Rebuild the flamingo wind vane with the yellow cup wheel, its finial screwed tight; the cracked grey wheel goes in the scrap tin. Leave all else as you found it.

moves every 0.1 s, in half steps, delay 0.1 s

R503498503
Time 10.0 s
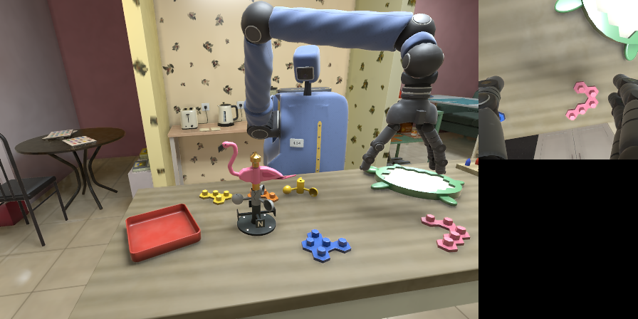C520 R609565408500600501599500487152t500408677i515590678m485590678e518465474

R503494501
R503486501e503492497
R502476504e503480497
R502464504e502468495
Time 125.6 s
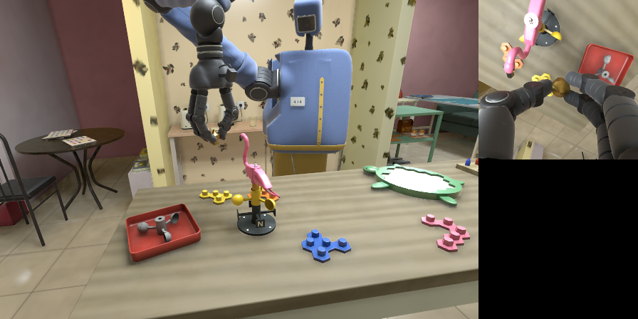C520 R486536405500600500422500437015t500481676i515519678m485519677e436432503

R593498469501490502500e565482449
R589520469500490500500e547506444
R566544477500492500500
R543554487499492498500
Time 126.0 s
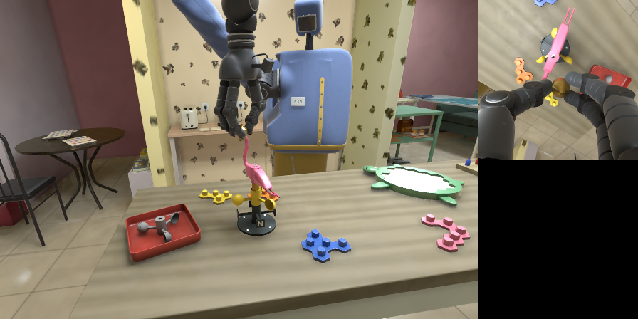C520 R506536397500600501428500430015t500481676i515519678m485519677e452427491

R521550497e486542469
R510536502497496499500e481538478
R504518505
hold
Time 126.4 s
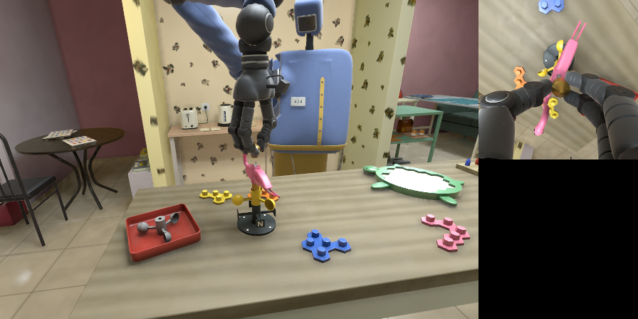C520 R509545396500600501431500428015t500481676i515519678m485519677e451432487

R505496502
hold
hold
R503500501
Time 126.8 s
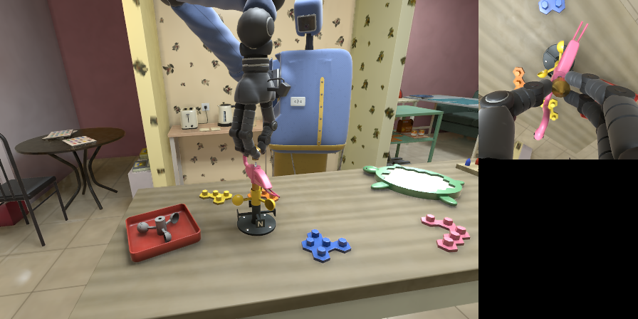C520 R510546396500600500431500428015t500481676i515519678m485519677e450433486

R503504503
R503508503
R503508503
R503506503
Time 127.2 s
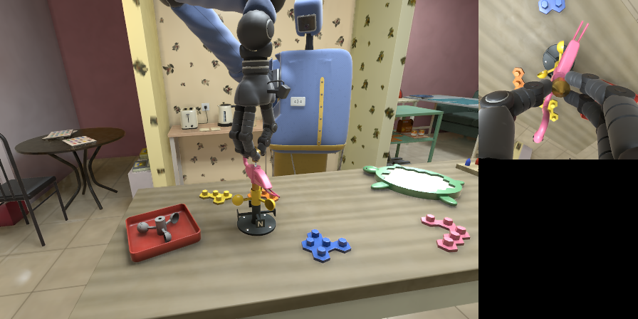C520 R510548396500600500431500428015t500481676i515519678m485519677e450434486

R503504503
hold
hold
hold
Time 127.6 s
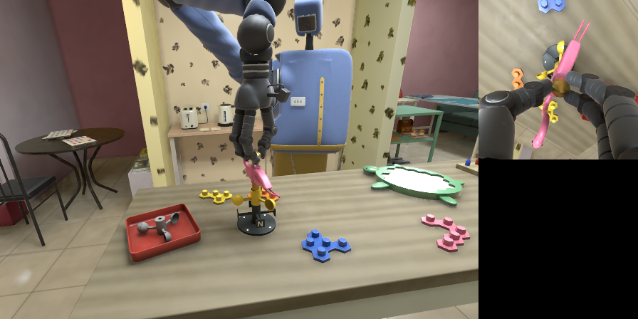C520 R510549396500600500431500428015t500481676i515519678m485519677e450434486

R503498503t500516493i500485494m500487495
R503500503500506500500
R504500500500540500500t500515494i500486495m500488496
R504500500500578500500i500487495
R504498500500598500500e487528486
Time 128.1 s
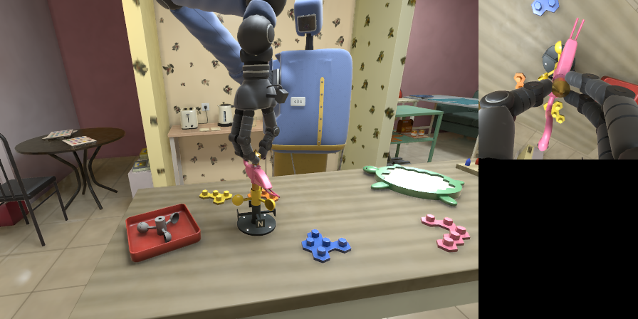C520 R510549396500600500418500442015t500481676i515519678m485519677e449435485

R504496498500600500500m500489496
R504496498500600500500t500514495i500487496
R504496498499600498500e486526489
R504496498499600498500
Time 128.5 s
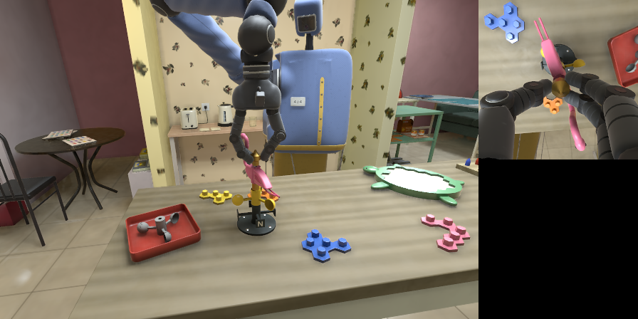C520 R510549396500600501401500511015t500481676i515519678m485519677e447441483

R502498499500600500500
R502498499500600500500
R502498499498600501500e490522492
R502498499498600501500
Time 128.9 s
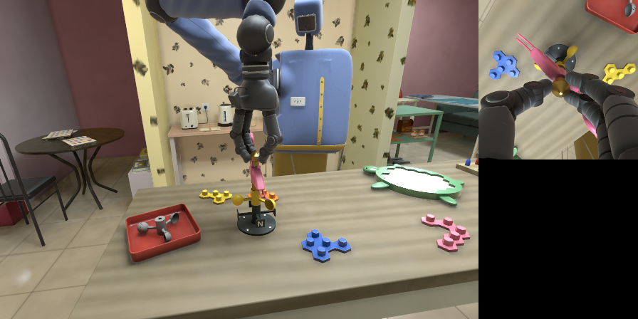C520 R510549395500600500433500575015t500481676i515519678m485519677e444445481

R500498500500600500500
R500498500499600498500e489524494
R500498500499598498500
R501496502500596500500e501496502
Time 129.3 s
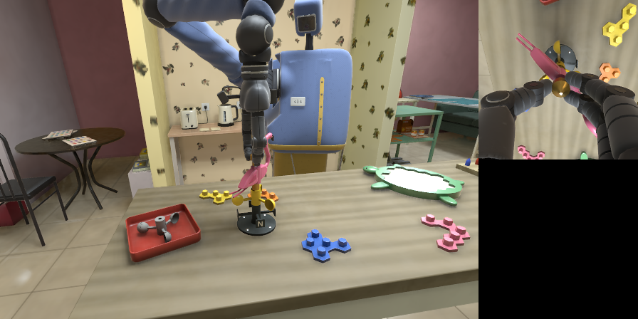C520 R509549395500600500500500600015t500481676i515519678m485519678e442449480

R501496502500594500500e504488505
R501496502498594501500
R499496503498598501500
R499498503500598500500e497502499
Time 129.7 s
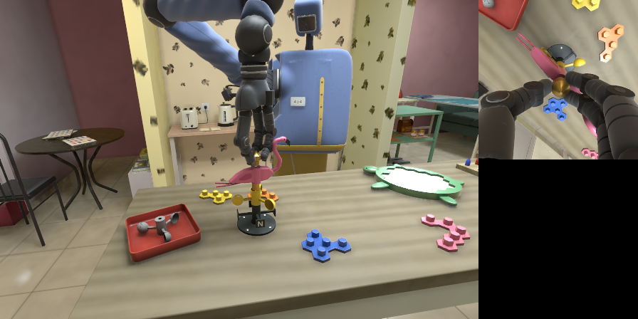C520 R509549395500600500563500577015t500481677i515519678m485519678e442449480

R502498504500596500500e505486506
R502496504498594501500
R502496504498592501500e492514497
R502498504499592498500e492512497
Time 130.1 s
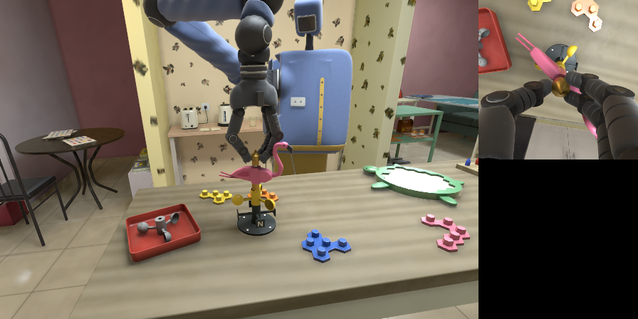C520 R509549396500600500598500519015t500481677i515519678m485519677e442449481

R502496504500592500500e502492504
R502496505500592500500e503492503
R504496505498592501500
R504496505498592501500e493516494
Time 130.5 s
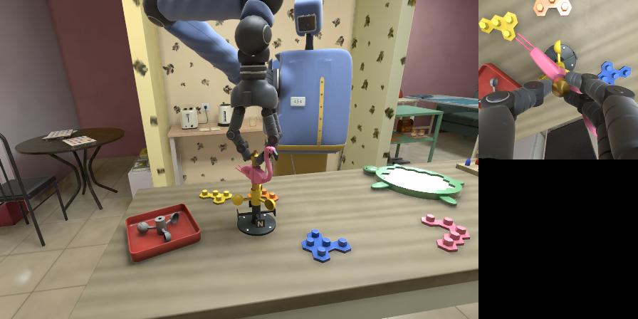C520 R509549396500600500589500454015t500481677i515519678m485519678e442448481

R504496505500592500500e501504497
R506496504500594500500e508488503
R506496504500596500500e504494500
R506496504500598500500
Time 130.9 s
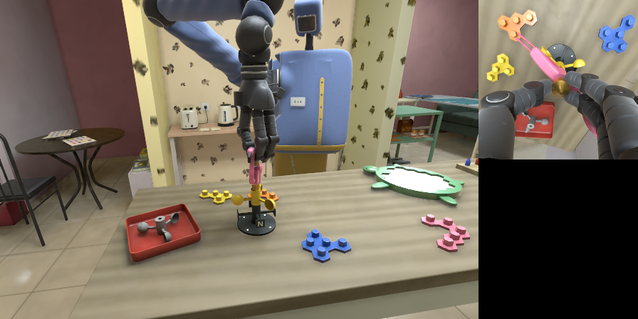C520 R509549397500600500540500408015t500481677i515519678m485519678e441448481

R505496502500600500500e491520491
R505496502500598500500
R505496502498568501500
R503496503498528501500
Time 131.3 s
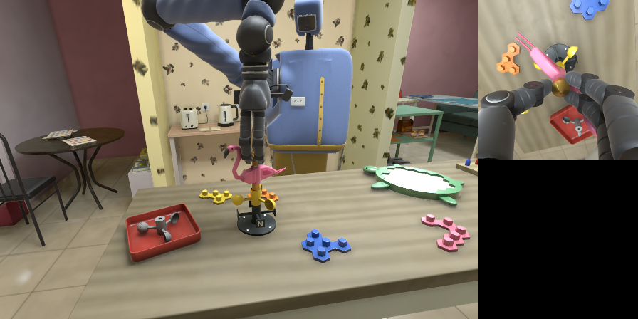C520 R510549396500600501472501404015t500481677i515519678m485519678e441451480

hold
R503496503500500500500
hold
Rt500512495i500489496m500491497
Rt500505498i500495499m500496499e507492501
Rt500499500i500501500m500501500e511484504
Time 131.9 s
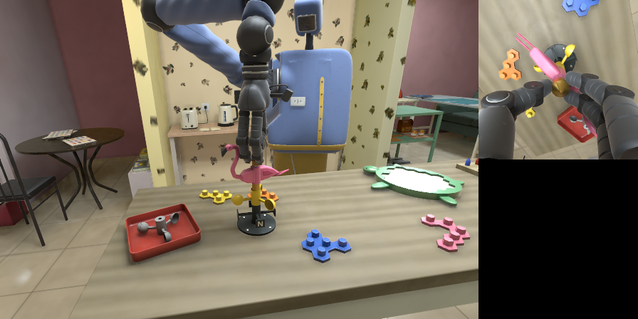C520 R510549397500600500466500406015t500481677i515519678m485519678e440452480

R503496503t500498500i500502500m500502500e511482504
Rt500497500i500503500m500503500e508486503
Rt500496500i500504500m500504500
R501498502500498500500t500495500i500505500m500505500e495514494
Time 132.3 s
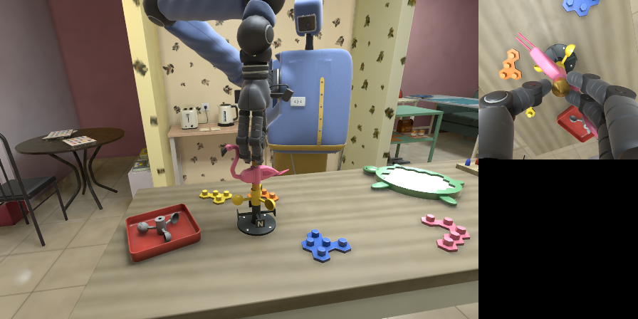C520 R510549397500600500466500406020t500478677i515521679m485522678e442447481

R500496500500468500500i500503500e496512495
R500498500500430500500i500501499m500501500
R501496502500406500500m500499500e506488504
R502496504501400502500
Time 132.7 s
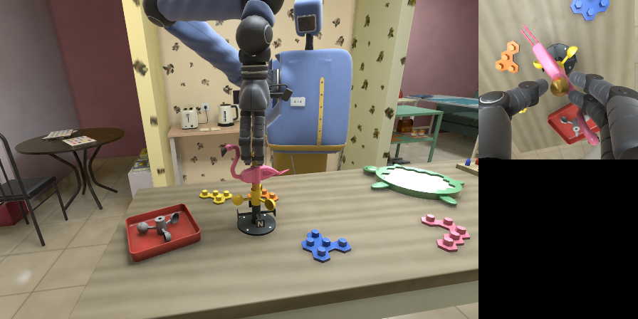C520 R509549396500600500490500401029t500474677i515525678m485526678e442448481

R502496504501400502500e511482504
R503498501500400500500
R502496499500400500500e509484505
R500496500500400500500
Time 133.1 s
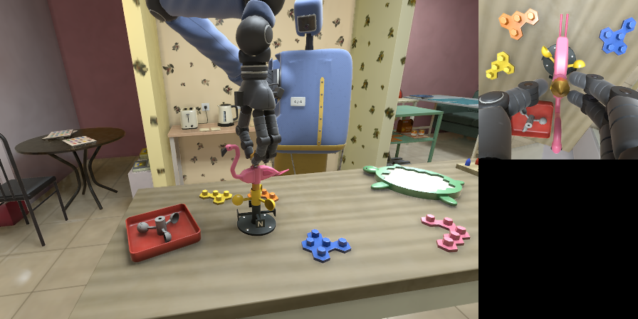C520 R509549396500600500558500419029t500473677i515525678m485525678e444444482

R503496501498400501500e513480505
R503498501498400501500
R504496500500400500500e515480504
R502498499501400502500
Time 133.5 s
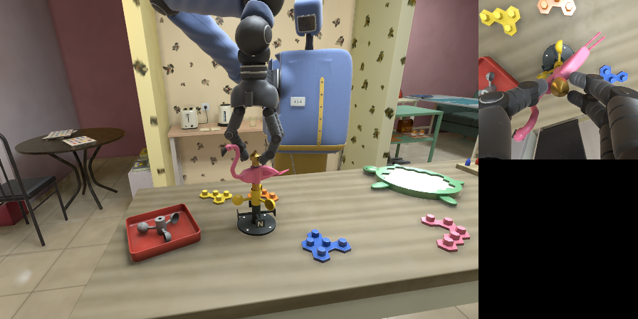C520 R509549396500600500598500478029t500473677i515525678m485525678e446439484

R504496498501400502500
R504496500500400500500e518480505
R504496500500400500500
R504496500498400501500
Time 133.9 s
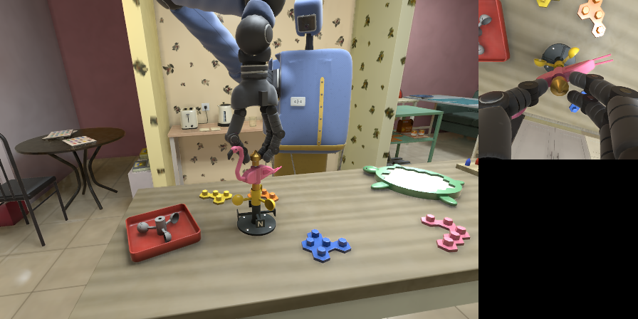C520 R509549395500600500587500549029t500473677i515525678m485525678e450434485

R505496502498400501500e520478504
R505498502500398500500
R505496502500396500500e524474505
R505496502500396500500
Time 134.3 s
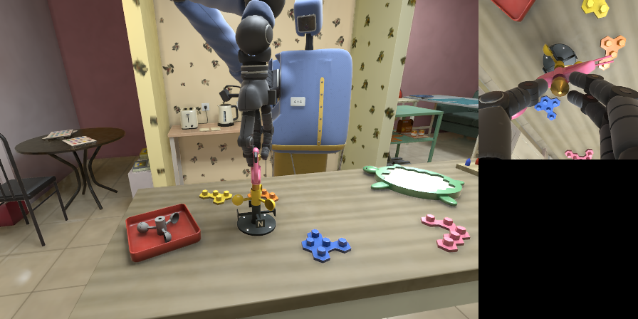C520 R509549395500600500532500595029t500473677i515525678m485525678e454429487

R506496504498394501500
R506498504498394501500e527476507
R504498505501396502500
R504496505501396502500
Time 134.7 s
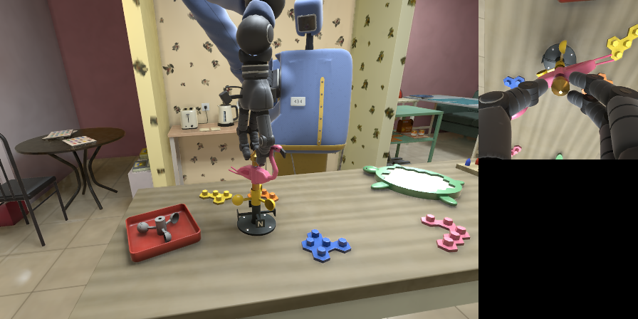C520 R510549395501600500457500590029t500473677i515525678m485525678e460423489

R503496503500396500500e527476507
R502496504500398500500
R502496504498400501500e520486504
R504496505500400500500e504498500
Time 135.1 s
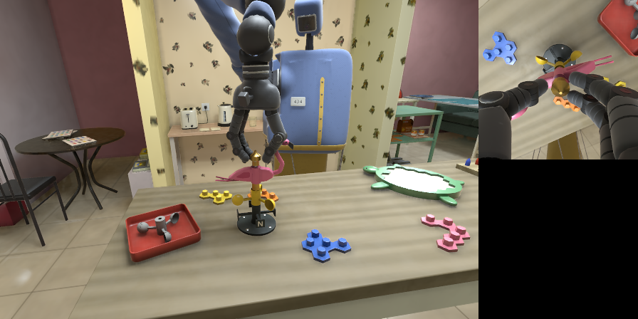C520 R510549396500600501407500537029t500473677i515525678m485525678e467416491

R502498505500400500500e498504496
R502496504500400500500e498504495
R502498504500400500500e498504495
R502496505500406500500t500505499i500497500m500496500e496506495
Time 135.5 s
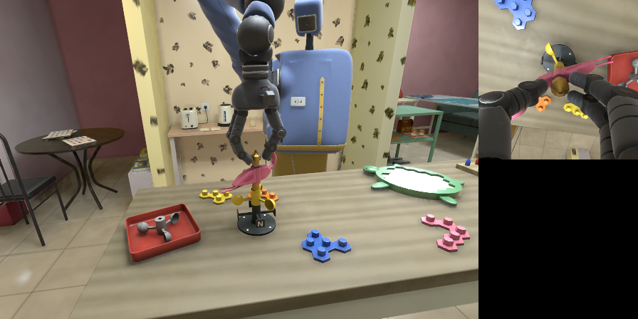C520 R510549396500600500406500465029t500473677i515525678m485525678e468415492

R502498505501440502500t500506500i500496500e490512493
R503496503498476501500i500496500m500495500
R503498501500496500500t500505500i500496500m500495500e489514490
Rt500501500i500496500m500499500
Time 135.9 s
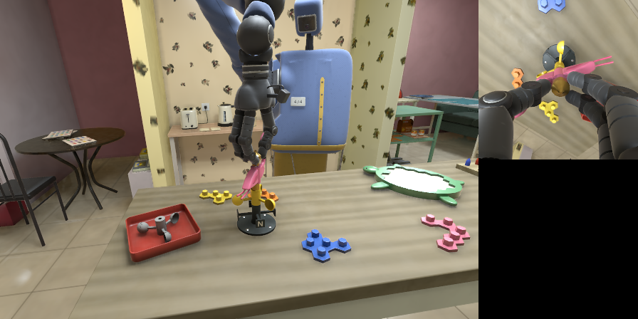C520 R510549396500600500431500428020t500478677i515522678m485521678e467416492

Ri500499500m500501500
Rt500507498i500497499m500496499
R503498503500508500500t500513495i500493497m500491497e490512492
R505498502500542500500e453548479
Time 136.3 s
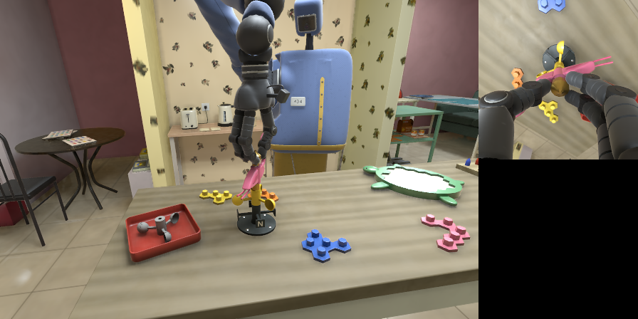C520 R510549396500600501431501428019t500479677i515520678m485521678e466417491

R504498500500580500500i500492497m500491497e440564474
R502496499500602500500t500512496i500490497m500489497
R504496498500606500500t500514495i500489497m500489497
R504496500500606500500t500516493m500489496
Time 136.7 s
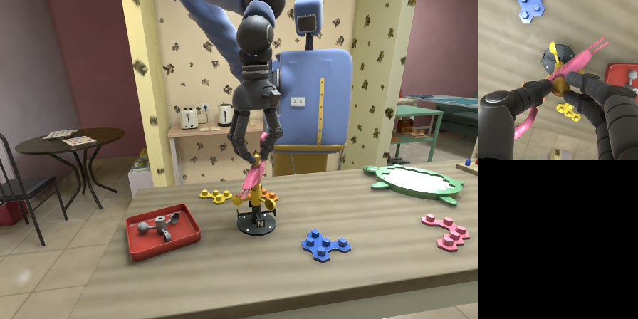C520 R510549396501600500405501468016t500480677i515519677m485519678e457426488

R504498500500606500500e477532484
R503498501500606500500i500489496
R503496501500604500500
R503496501500604500500e481530487
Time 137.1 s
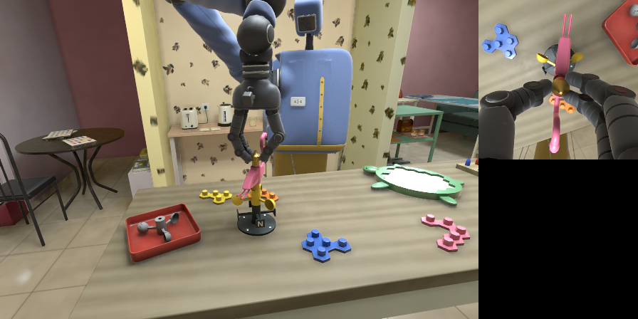C520 R510549395500600500410500543015t500481676i515519678m485519678e452432486

R503496501500602500500
R503496501498602501500
R501496502500600500500e484528490
R501496502500600500500
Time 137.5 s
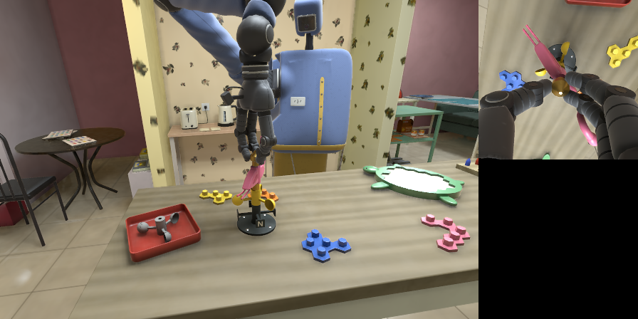C520 R510549395500600500463500593015t500481676i515519678m485519678e448438484

R502496504500600500500e487526491
R502496504498600501500
R502496504497600499500e485524491
R502496504499600498500
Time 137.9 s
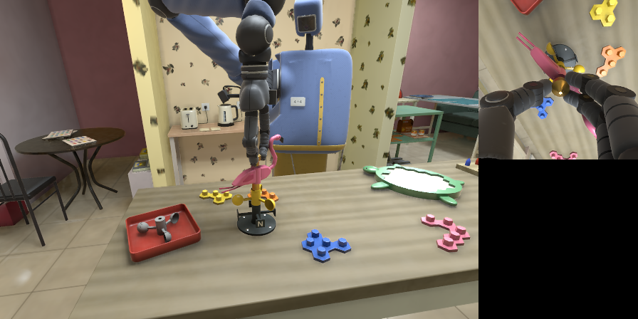C520 R509549395500600500542500591015t500481676i515519678m485519678e444443482

R502496504500600500500
R502496504500600500500e491524491
R503496503500600500500
R504496505500600500500e490520493
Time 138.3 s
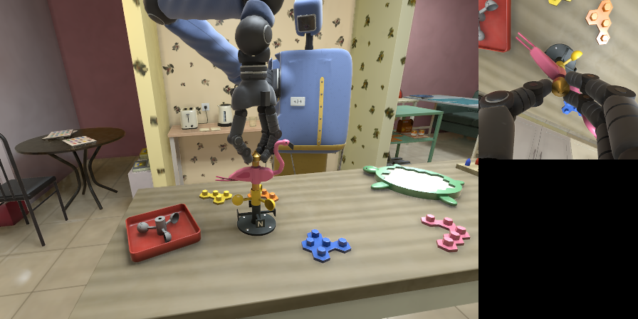C520 R509549395500600500588500548015t500481676i515519677m485519678e442447481

R504496505500600500500
R504496505498598501500e499502498
R504496505498596501500e504490505
R504496505500594500500
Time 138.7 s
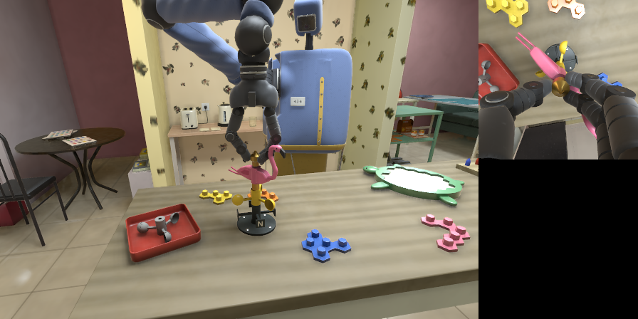C520 R509549396500600500595500470015t500481676i515519677m485519678e442448481

R503496503499592498500e496514495
R503496503499592498500
R506496504500592500500e501502497
R505496502500592500500
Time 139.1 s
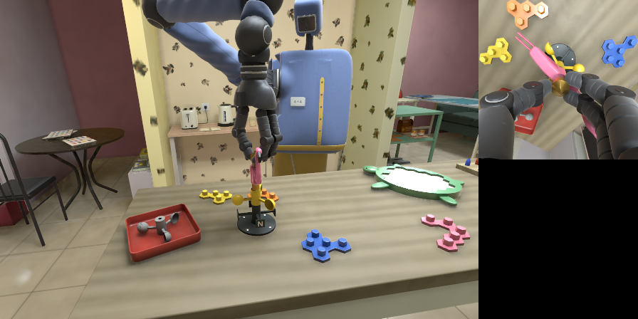C520 R509549396500600500562500422015t500481676i515519677m485519678e440450481

R505496502500592500500e504496498
R505496502500592500500e506488504
R505496502500592500500
R505496502498574501500e497508497
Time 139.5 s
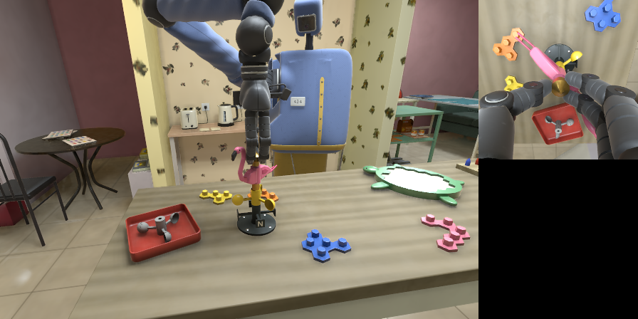C520 R509549396500600501500501400015t500481676i515519677m485518678e442448481

R503496501500540500500
R503496503500512500500
hold
hold
